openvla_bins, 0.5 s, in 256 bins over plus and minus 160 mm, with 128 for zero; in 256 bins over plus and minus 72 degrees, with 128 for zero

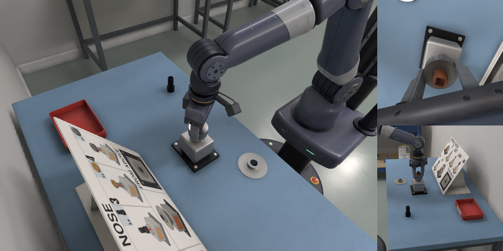R 27 10 647, -5 64 77, -37 70 -61, 54. Camera 612, 6 -64 -76

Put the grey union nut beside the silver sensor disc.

130 113 109 128 128 128 97
